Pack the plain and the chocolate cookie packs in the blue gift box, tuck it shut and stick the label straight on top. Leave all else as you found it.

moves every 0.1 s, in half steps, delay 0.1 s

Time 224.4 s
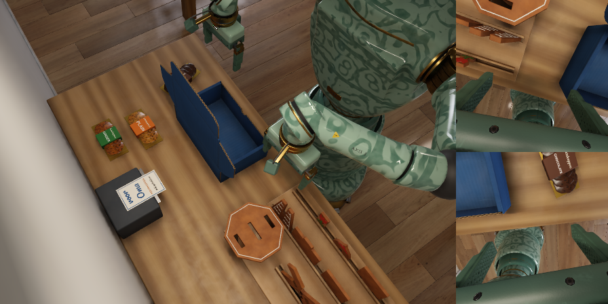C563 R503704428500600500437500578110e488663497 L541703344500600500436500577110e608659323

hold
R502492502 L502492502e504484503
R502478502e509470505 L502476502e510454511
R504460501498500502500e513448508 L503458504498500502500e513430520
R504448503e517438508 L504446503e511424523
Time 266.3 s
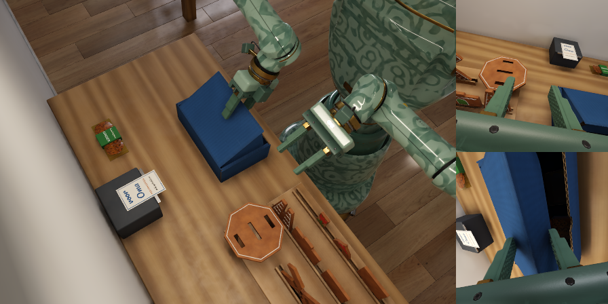C563 R510707382454584471571554545049e503644460 L539685339424545453448501585050e623653308

R511510509517500476504
R509504509525500462500
R509502509529500458507
R509504509528500456500
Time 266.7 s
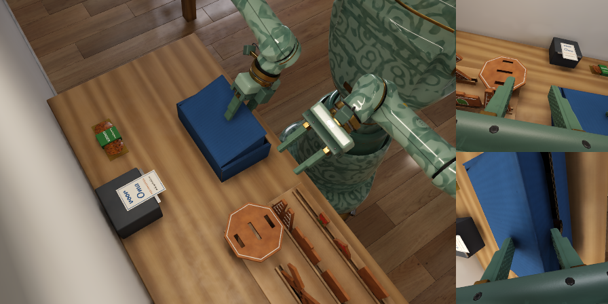C563 R513710384464590477576543548054e502645460 L539685339424545453448501585050e623653308

R511508507529500458504
R509514507525500462500
R506520503520500467500
R504524503513502480500
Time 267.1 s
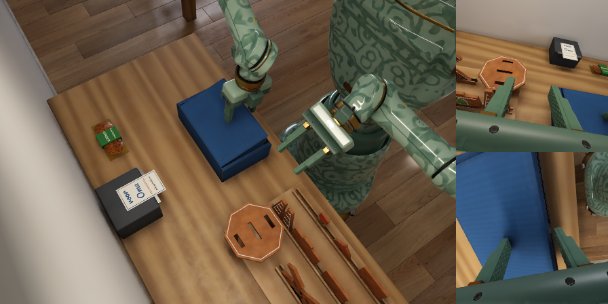C563 R515711385493600496584508554064e503647458 L539685339424545453448501585050e623653308

R503524504507502491500
hold
R500506502
hold
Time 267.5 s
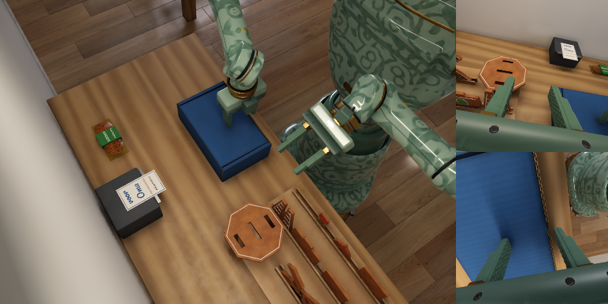C563 R515715385503600501585497553064e503650455 L539685339424545453448501585050e623653308

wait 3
L500500500
hold
hold
R500492502
R496478499500500500500
R482464484495500507500
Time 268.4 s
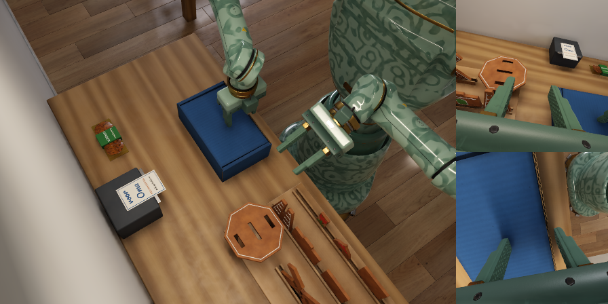C563 R515714385503600502585497553064e503649455 L538685339424545453448501585050e623653308

R463458467490500515504
R438468442483500526500
R417480420477500535500
R403486408473500542500
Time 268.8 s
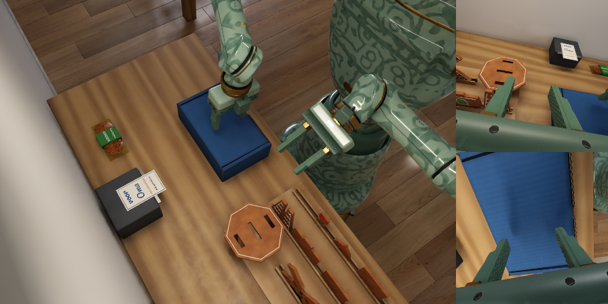C563 R505707376489599493584513553068e505645453 L539685339424545453448501585050e623653308

R398484403472500544503
R398488401470500544500
R398492403470500544500
R407498412471500542500
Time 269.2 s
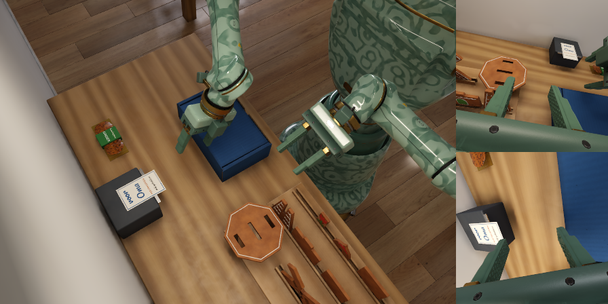C563 R483704356459588474574548547071e508647443 L539685339424545453448501585050e623653308

R423500426475498536500
R446500447481498527500
R465500466488500518500
R484500484
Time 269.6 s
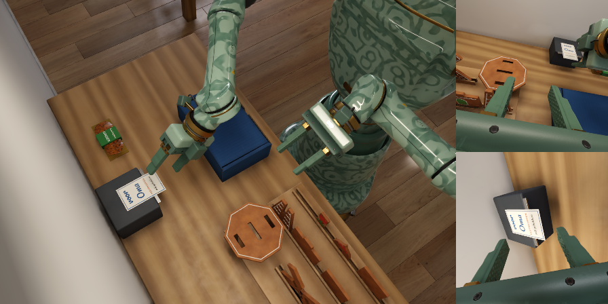C563 R468704343441572463561570539071e513654434 L538685339424545453448501585050e623653308

hold
R500498500498500502500
hold
hold
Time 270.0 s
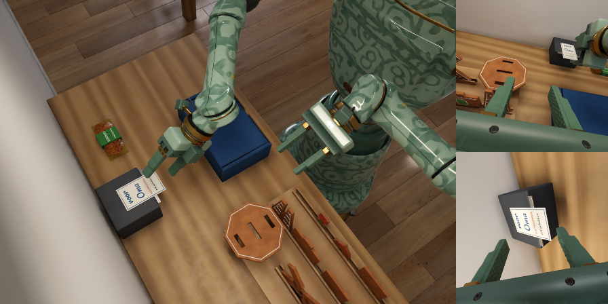C563 R467704341439570462559572537071e514656433 L538685339424545453448501585050e623653308

R494508497
R485516494
R479524491
R476526489
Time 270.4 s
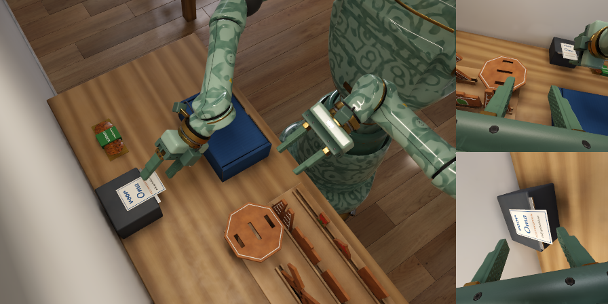C563 R465707340439569462559572537071e515657431 L539685339424545453448501585050e623653308

R483518492
R492506497
R498500500
hold
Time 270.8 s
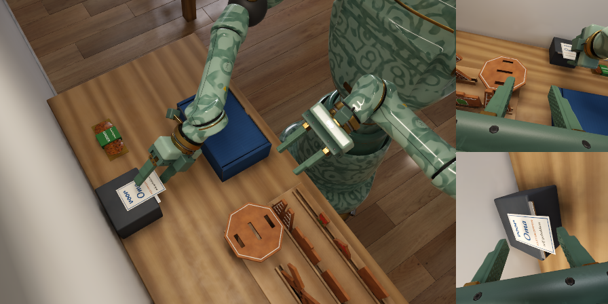C563 R461710339439570462559572537071e518661428 L538685339424545453448501585050e623653308

R500500500500502500460
R500498500500502500460
R502498502500500500460
R500498502500500500460
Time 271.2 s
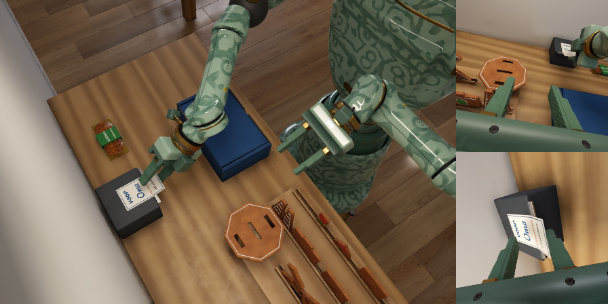C563 R462710339439570462559572537031e518662427 L539685339424545453448501585050e623653308

R498502500
hold
hold
hold
